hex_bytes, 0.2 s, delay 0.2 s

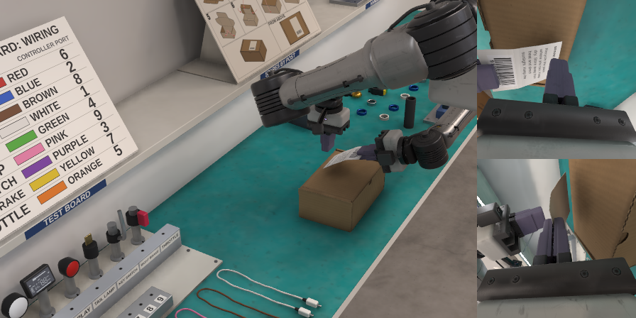R 278 857 1465, -80 30 51, 26 95 -16, 0. L 187 844 1492, 0 100 0, -85 0 53, 0. Base. Camera 1816, -3 51 86, 100 5 0

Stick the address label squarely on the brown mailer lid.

7F484382D800800800FFF800800800800800800FF1800800800
